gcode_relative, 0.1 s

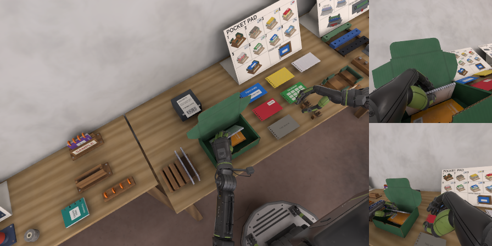R 446 -223 202, 18 74 -65, 97 0 26, 25, tips 15 27 125, 21 67 125, 4 67 125, -12 68 122, -28 69 109. L 538 62 82, 54 -58 -61, -72 5 -69, 2, tips 15 -38 124, 21 -55 126, 4 -55 125, -12 -54 121, -27 -52 109. Base. Camera 187 324 1070, 46 -12 -88, -49 -86 -15

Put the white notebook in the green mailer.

T2 G91 G1 X0.7 Y-0.7 Z-0.8 A0.0 B0.0 C0.0 S0.0
